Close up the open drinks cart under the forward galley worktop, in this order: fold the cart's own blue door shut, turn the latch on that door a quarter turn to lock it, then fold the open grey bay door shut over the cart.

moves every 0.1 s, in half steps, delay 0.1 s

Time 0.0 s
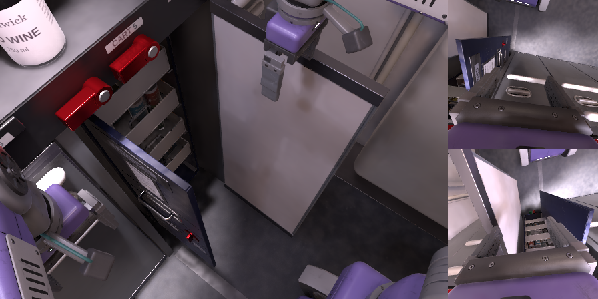C563 R524614342500600500439500421094e580561293 L447621274500600500439500421094e489566211

hold
R495512490498500504500
R486530477495498508500
R475550460493498514500
R466566443491498519496
R462576435488498521500
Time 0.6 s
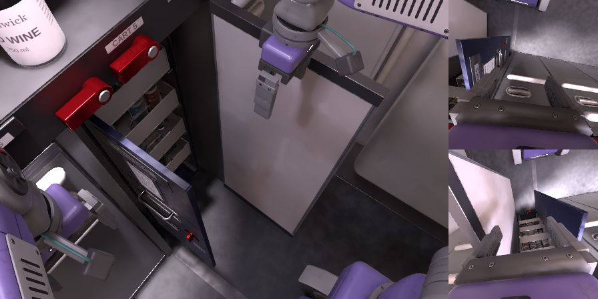C563 R518624334491599495440490421090e583560291 L447621274500600500439500421094e488566211

R463578433490500523500
R461576433490500523500
R461574433490500521497
R461574433491502519500
R461576433493502520500
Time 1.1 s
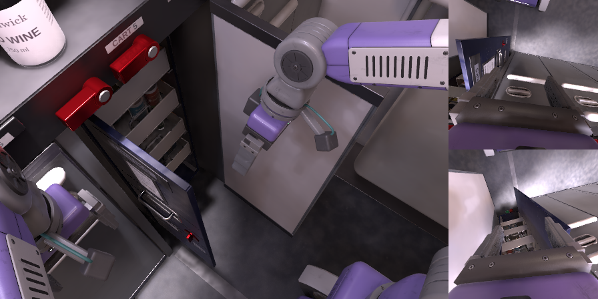C563 R508644316471595487443472422087e585559290 L447621274500600500439500421094e489566211

R459574433495502518500
R456572435495504516497
R456572435497506516500
R456572435499506514500
R454572437499506512500
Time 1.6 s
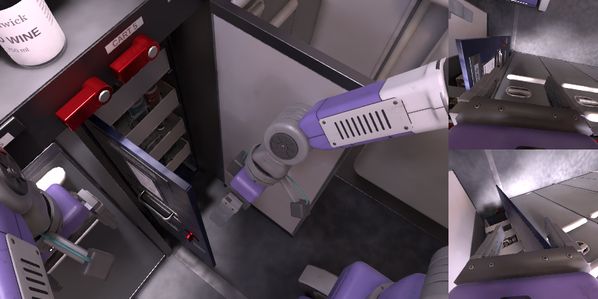C563 R496664298457589485445462426084e575562295 L447621274500600500439500421094e489566211

R450572438499506512497
R448572440503508510500
R446572444505512510500
R441572452511516511500
R443572462517518509496
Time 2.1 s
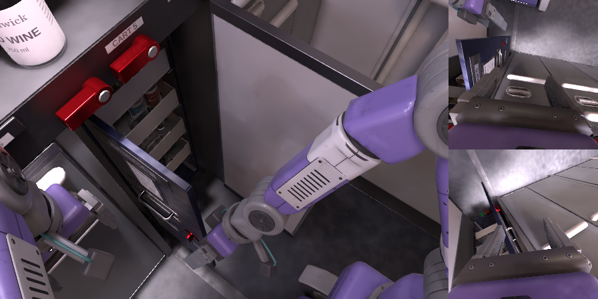C563 R482684283448585493442459429081e549569295 L447621274500600500439500421094e489566211

R446564474525520510500
R451556491530520508500
R458546505532520508500
R461540513533520508497
R465536518534518506500e438550411
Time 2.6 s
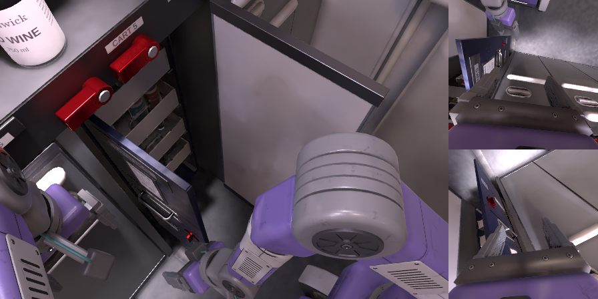C563 R470699282444579525432473432074e522580272 L447621274500600500439500421094e489566211

R466532522534518506500
R468530526532518506500
R470528528532518504500
R470528528532518504500
R470526528532518506496
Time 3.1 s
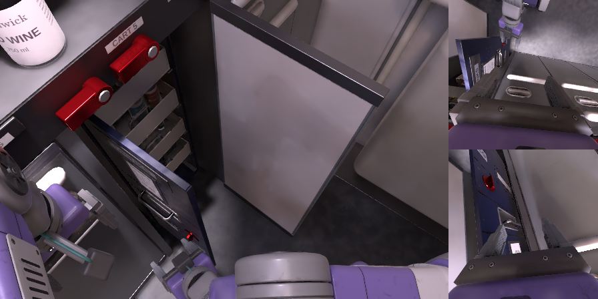C563 R461707289448565556422490438074e510596251 L447621274500600500439500421094e489567211

R474524530530518506500
R476520528528516506500
R483516521522512504500
R491512511514508503500
R496506506508504503500
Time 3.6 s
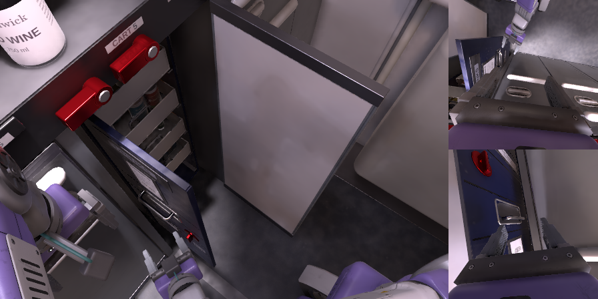C563 R456712295454548575415499448070e505613241 L447621274500600500439500421094e489567211

R498502504504502500500
hold
hold
hold
R500504498 L500504500
R500516498e500514498 L500516500e500514500
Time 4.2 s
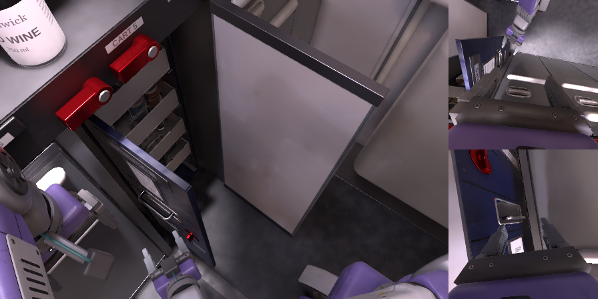C563 R456712295455547576414500449070e505614241 L447622274500600500439500421094e488567211

R500530500e500530498 L500530500e500530500
R500544502e500542500 L500542500e500542500
R500552500e498550500 L500552500e500544500
R500550500e498550500 L500552500e500544500
R500546500e500546500 L500546500e500542500
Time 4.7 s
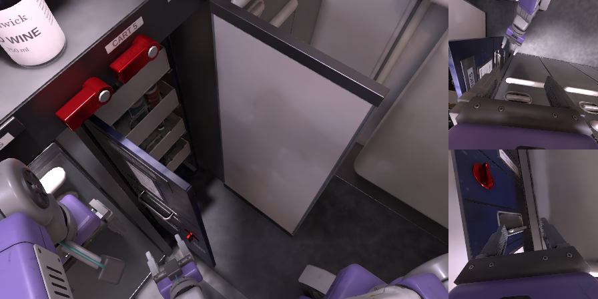C563 R456724295455547576414500449070e504626241 L447633274500600500439500421094e488577211

R500542500e500542500 L500540500e500542500
R500544500e500542500 L500542500e500542500
R500540500e500540500 L500540500e500542500
R500542500e500542500 L500542500e500542500
R500540500e500540500 L500542500e500542500
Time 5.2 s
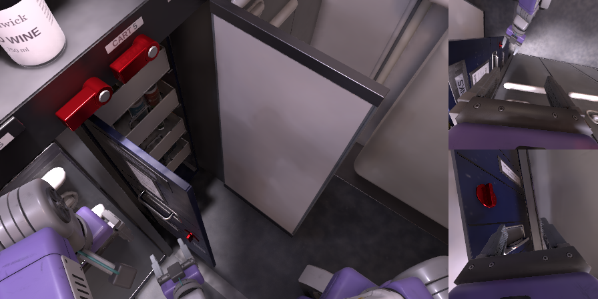C563 R456736295455547576414500449070e504637241 L447645274500600500439500421094e488588211

R500540500e500540500 L500540500e500542500
R500532500e502532500 L500532500e500542500
R500520500e504520498 L500520500e500534500
hold
hold
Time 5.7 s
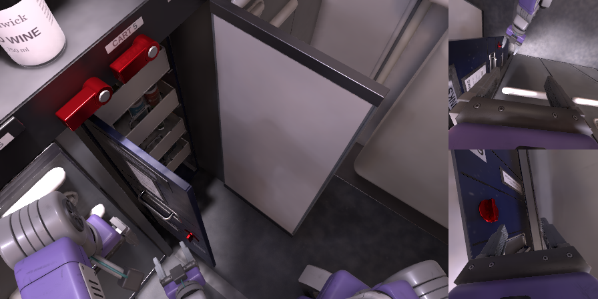C563 R456742295455547576414500448070e505644240 L447652274500600500439500421094e488597211

hold
hold
hold
R515498509
R531496518
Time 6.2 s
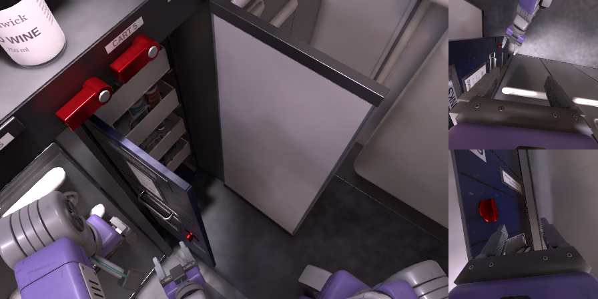C563 R457742296455547576414500449070e505644241 L447651274500600500439500421094e488597211

R538494525
R538494529
R538496533502498502500
R538500537
R541500547504496502500
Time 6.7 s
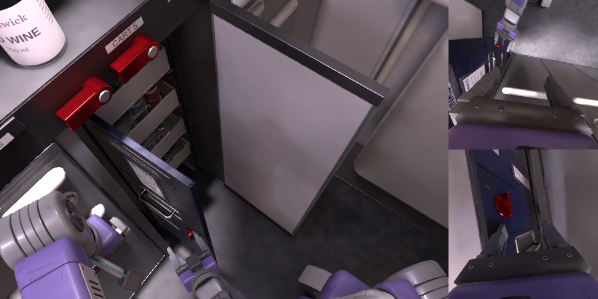C563 R467741304453546575415500447070e505642244 L447652274500600500439500421094e488597211

R542500557504496502500
R545500571506496502500
R544500581506496502500
R542502589506496502500
R534502591506494504500
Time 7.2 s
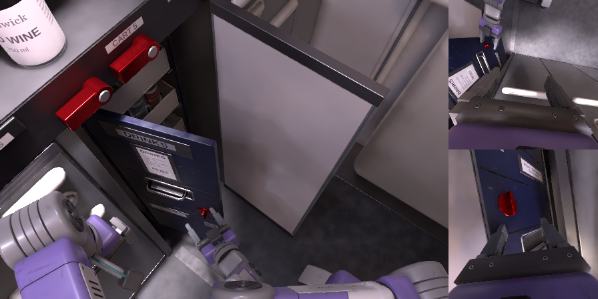C563 R479741323449541575417500444070e503646257 L447652274500600500439500421094e488597211

R526500592506494504500
R517500595504496504500
R509500597504496504500
R501502596506496502500
R493508594506494502500e508534559
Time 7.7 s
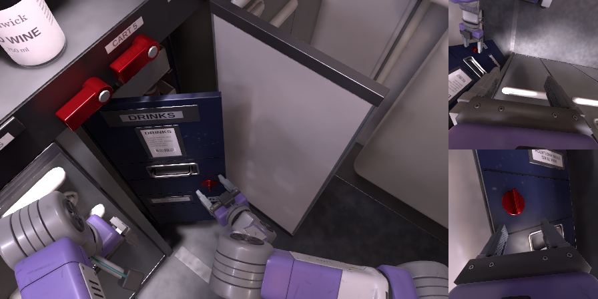C563 R483741348444536575420500440070e503652276 L447652274500600500439500421094e488597211

R485514593504494504500
R478522591504494504500
R472526586506496504500
R466528580506496504500
R461528573504496504500
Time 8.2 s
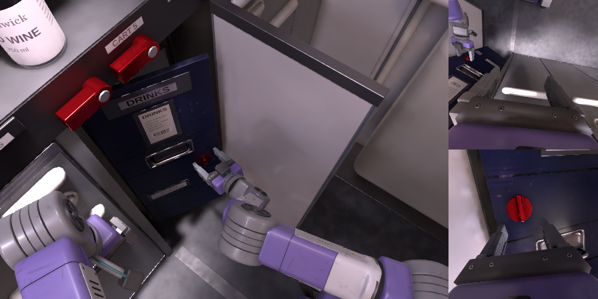C563 R477747372439530573423500436070e508665292 L447651274500600500439500421094e489597211

R459524567502496502500
R460520557502496502500e522548534
R461516547504496502500e520544523
R461512539e519540521
R466506534502498502500e519532521
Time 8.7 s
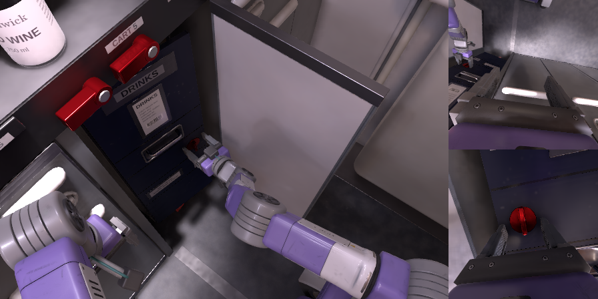C563 R467752388436527572425500433070e514677300 L447652274500600500439500421094e488597211

R470502526502498502500e515528515
R477502520502498502500
R481502515502498502500
R485498515
R487498509
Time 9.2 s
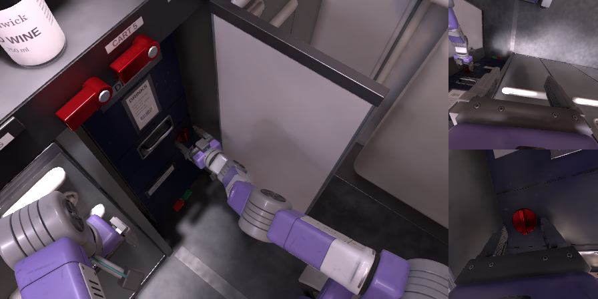C563 R461753393434525571427500432070e518683304 L447652274500600500439500421094e488597211

R494500506500498500500
hold
hold
hold
R502506498
R506508498500502500460
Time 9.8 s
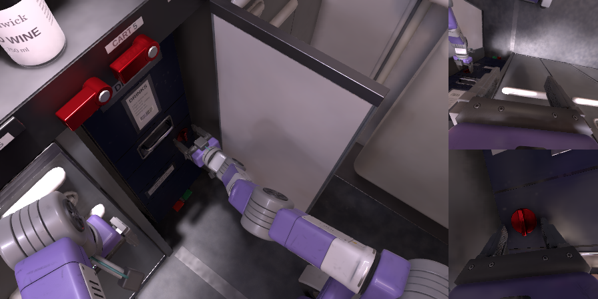C563 R460753394433524570427500431070e519684305 L447652274500600500439500421094e488597211

R506506498500502500460
R502500498500500500460
R500500498
R500500500500500500460
R500500500500500500460
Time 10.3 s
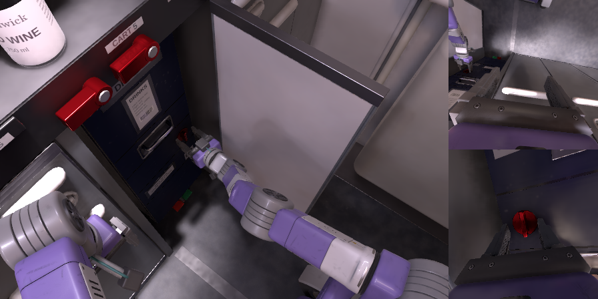C563 R461754394434524571427500432044e519684304 L447652274500600500439500421094e488597211

R500500500500500500464
hold
hold
hold
R502500502502502498500
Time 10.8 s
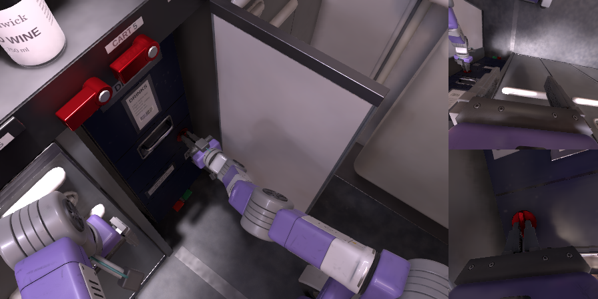C563 R461754393433524570427500431011e519684304 L447652274500600500439500421094e488597211

R502500502509502493500
R502500502517502485500
R500500500524500478500
R500500500528500472500
R500500500528502470500
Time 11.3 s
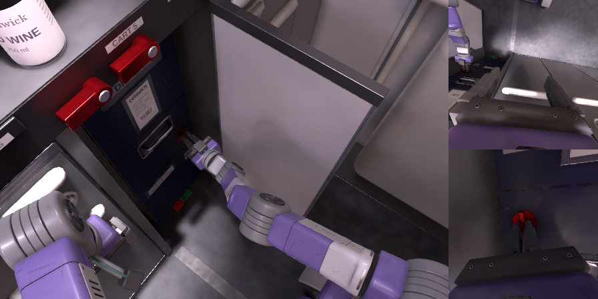C563 R461754393436522574429522433011e517687301 L447652274500600500439500421094e488597211

R500500500526502470500
R500502500524502470500
R500502500524502470500
R500502500524502470500
R500502500524502470500e497506490
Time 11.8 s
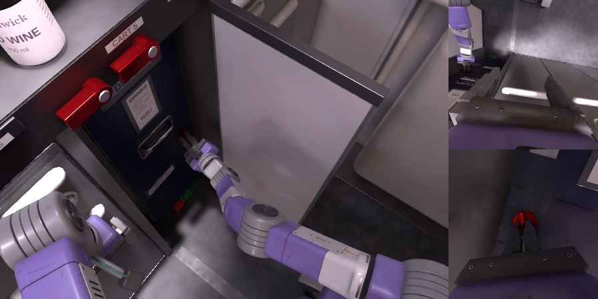C563 R461754393443521580439554442011e515689296 L447652274500600500439500421094e488597211

R500502500524502470500
R500502502524502470500e502508500
R500502502526500470500e506512504
R500502502526500472500e507512509
R500502502528500472500
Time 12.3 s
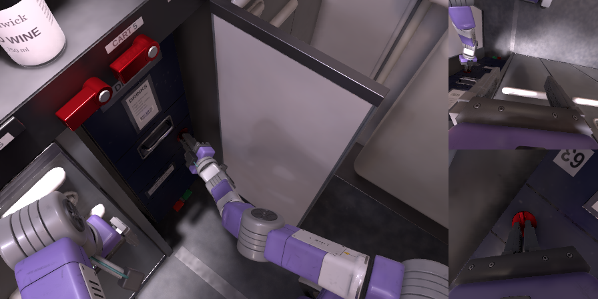C563 R461754392449517584458580458011e515691295 L447652274500600500439500421094e488597211

R498502502528498472500e513514509
R498502504526498470500
R500502504526498470500
R500502504526498470500
R500502504524498472500e513516509
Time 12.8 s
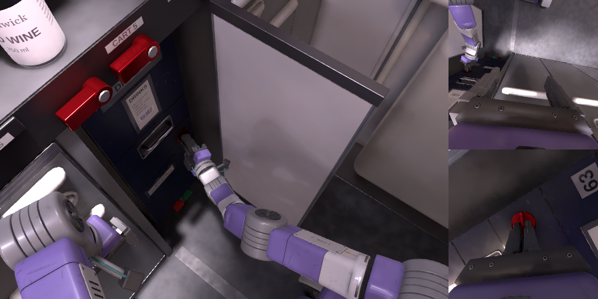C563 R461755392451511586483596478010e518696296 L447652274500600500439500421094e488597211

R500502504524498470500
R500502504522498469500
R500502504518498475500
R502502504513500483500
R502502504509500489500
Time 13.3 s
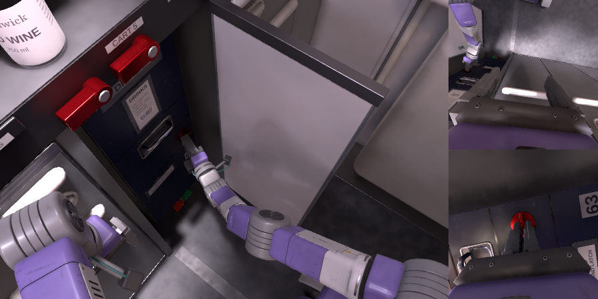C563 R460755392451506587504600496010e520700297 L447652274500600500439500421094e488596211

hold
hold
R500500500500500500500
hold
hold
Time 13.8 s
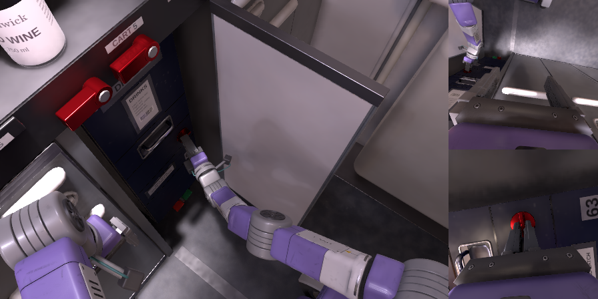C563 R460755392451505587505600496010e521700297 L447652274500600500439500421094e488596211

hold
R500500500500500498520
hold
hold
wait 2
R504502496496502496500
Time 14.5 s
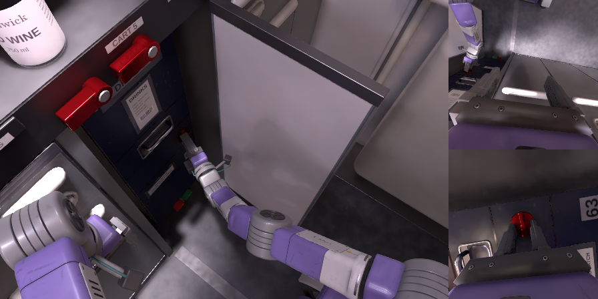C563 R460755392451506587506600496030e520700297 L447652274500600500439500421094e488596211

R511502489491504491500
R518496471481506489500e448424470
R527494454473510488500e443400462
R532480442469508488500e447384454
R537466436465506488497e460368463
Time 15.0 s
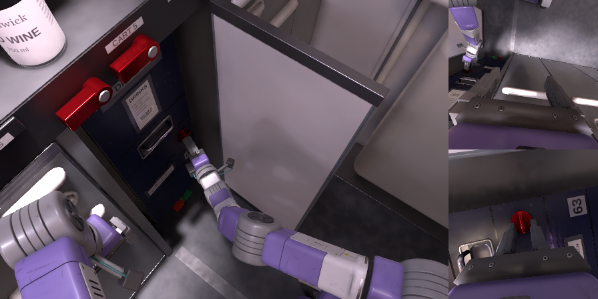C563 R465754385457523587513597480030e508679289 L447652274500600500439500421094e488596211

R539452435463504487500
R539446435463502487500
R539442437463498489500
R538438439462496493500
R540436439460494495490
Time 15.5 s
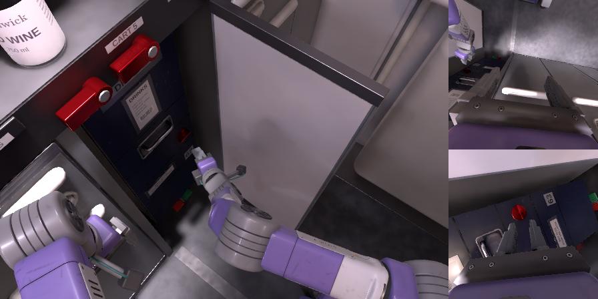C563 R475740367462555574522584450027e509641286 L447652274500600500439500421094e488596211

R540434439462490497484
R542430439462488499500
R544428439462488501497
R548424439464488501500
R550424437468486502493
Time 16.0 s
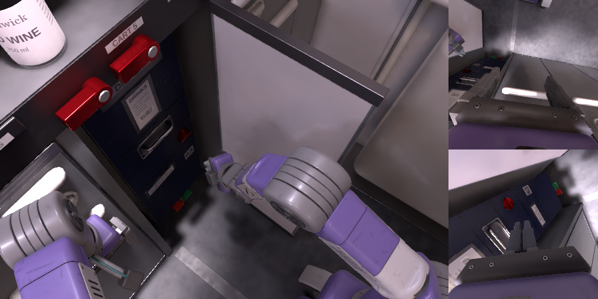C563 R486722350456576548528562427007e536608296 L447652274500600500439500421094e488596211

R552422438470486502500
R554422440472488502500
R556422442476490500500
R560422442480492497500
R562424444482492493500
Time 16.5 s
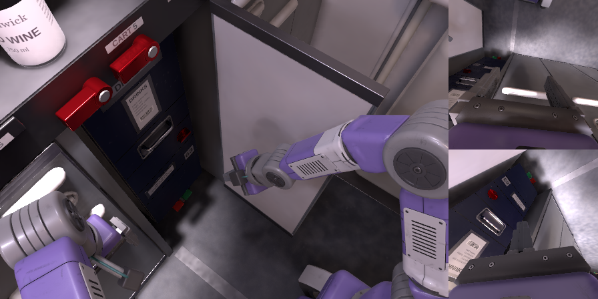C563 R500702332451584523536543417000e572592295 L447652274500600500439500421094e488596211

R564426444483494491500
R568426447483494491500
R572428447483494491500
R578432451485494489500
R581434456487494489500e596508441
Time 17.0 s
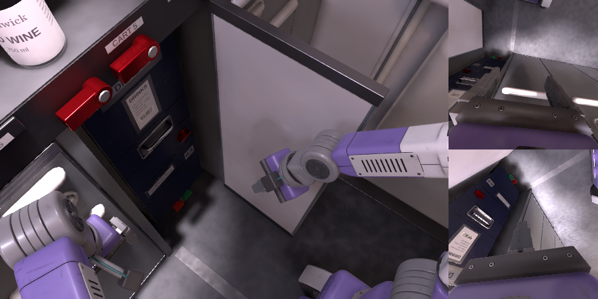C563 R518683317457590507544527414000e600588281 L447652274500600500439500421094e488596211

R587438462489494489500
R594444469491496489500
R600450477493498491500
R603458485492498495500
R607466495494498498500
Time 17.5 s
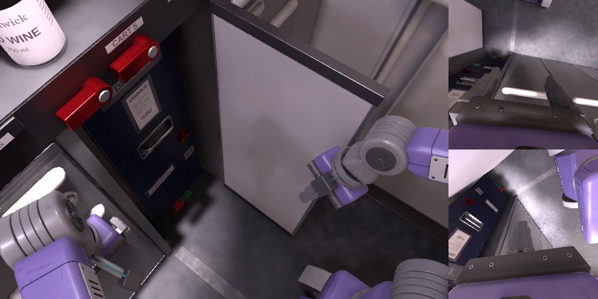C563 R543668307464593497549516414000e623594264 L447652274500600500439500421094e488596211

R608472506496500500500
R607476523498500502500
R603482541498500504500
R592488563498500506500
R577494578497502510500
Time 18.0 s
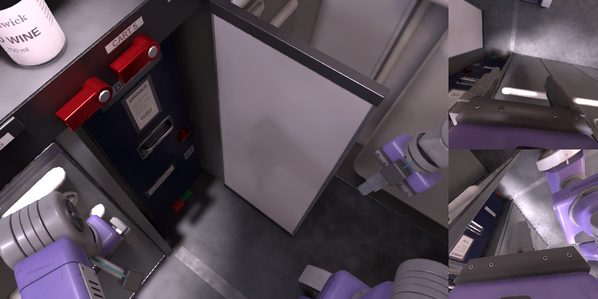C563 R570662312462592494550515414000e634602254 L447652274500600500439500421094e488596211

R554500594497502514500
R529504606497502516500
R498508610499502516500
R472512608505502518500
R451514599509502521500
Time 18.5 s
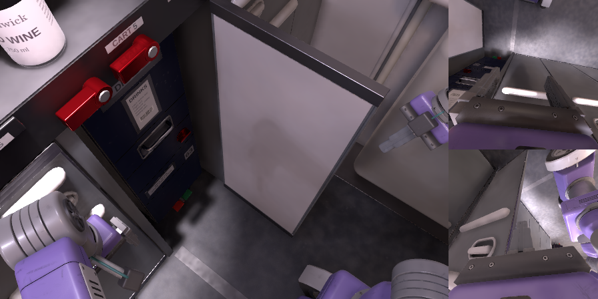C563 R578663337450586492547519414000e630601274 L447652274500600500439500421094e488596211

R440512588510504525500
R445508566509504521500
R461504543507504515500
R480502525505504508500
R493500512
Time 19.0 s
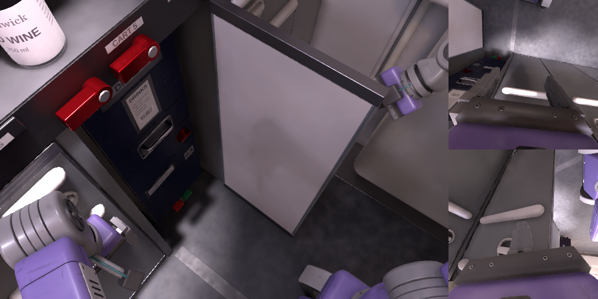C563 R565666354436576498541532415000e628604287 L447652274500600500439500421094e488596211

hold
hold
R497500492500500506500
R489500481497498512500
R482500471495498520500
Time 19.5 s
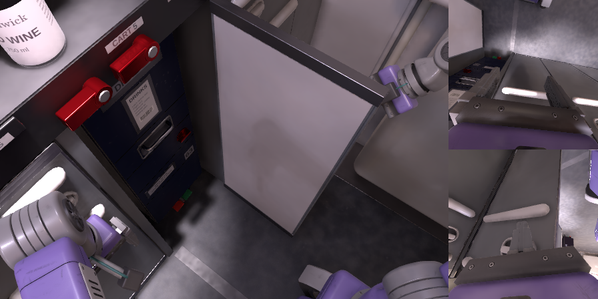C563 R564666354433574498539534415000e630605286 L447652274500600500439500421094e488596211

R475498462494498522500
R471496458493498518500
R469496458493498514500
R463498457493498508500
R457500453494496504500
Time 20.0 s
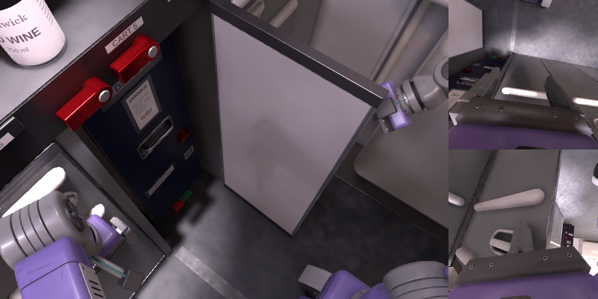C563 R556665344422563493536535413000e636609283 L447652274500600500439500421094e488596211

R444500444492496499500
R432502435490496497500
R423502432488498495500
R416502436488498493500
R412502444490500493500e445464512
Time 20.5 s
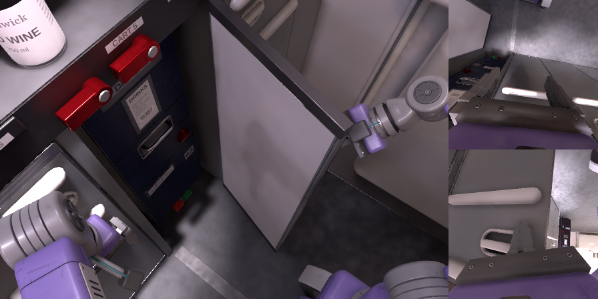C563 R539665328424563486538527412000e629603284 L447652274500600500439500421094e488596211

R407502449492502493500e437464516
R405502455492502493500
R402500463494504494500
R400502471496508494500
R397500477498510496500
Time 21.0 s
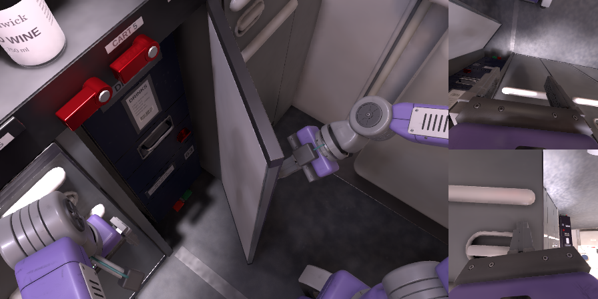C563 R513666316428567483538518409000e609594288 L447652274500600500439500421094e488596211

R395500485500512498500
R394500495502512500500
R394498503506514502500
R391498510508514507500
R395498517507512509500
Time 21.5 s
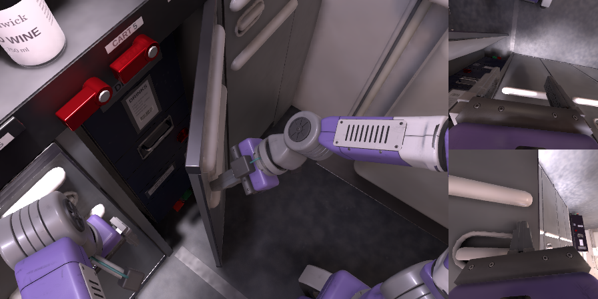C563 R485666314427568492528519406000e576586281 L447652274500600500439500421094e488596211

R398498523507510509500
R406498527507508511500
R416498530505508510500e426520499
R430496531505506510500e438520500
R440494530507504511500
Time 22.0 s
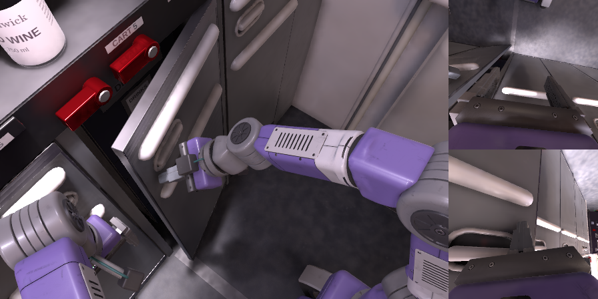C563 R460667320422563502518525405000e554591280 L447652274500600500439500421094e488596211

R450496529505504508500
R458496525504506506500
R467498520504504506500
R473498518504502506500
R477498514504502504500
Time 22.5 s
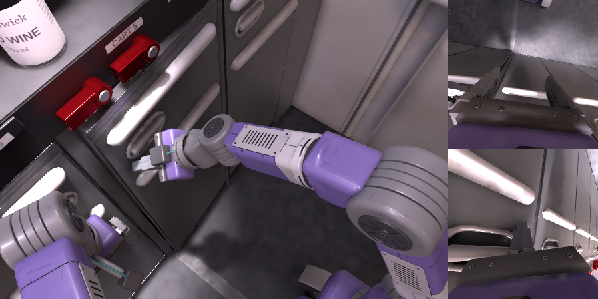C563 R449666327419558507513530406000e546595282 L447652274500600500439500421094e488596211

R481500513502502504500
R483500509502502504500
R485500509502502502500
hold
hold
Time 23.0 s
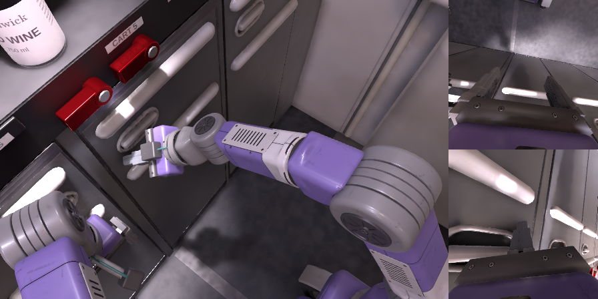C563 R444666329417556510511533406000e543597283 L447652274500600500439500421094e488596211

hold
R519500487498500498510
R540500471498498498534
R559498454496496496500
R570498447496496494540e565466487
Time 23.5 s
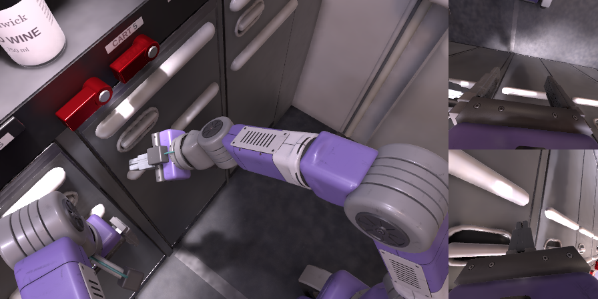C563 R451666324418557508513531406016e550593282 L447652274500600500439500421094e488596211

R576500445496496496540e573468487
R574502445496496496540e577476495
R559502454496496496540
R542502467496498498535
R523502482
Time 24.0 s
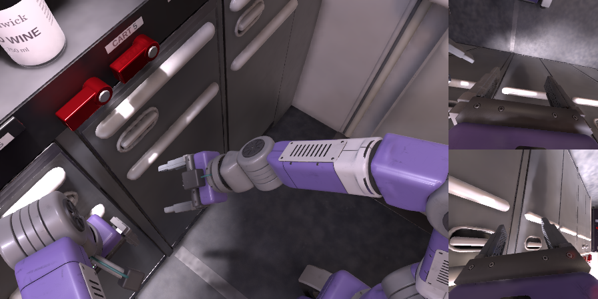C563 R468666311420560504516528405088e568587280 L447652274500600500439500421094e488596211

hold
hold
hold
hold
hold
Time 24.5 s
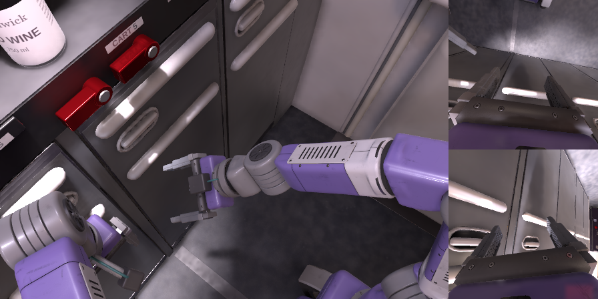C563 R469666310420560503516527405094e569587280 L448652274500600500439500421094e488596211

hold
hold
hold
hold
hold
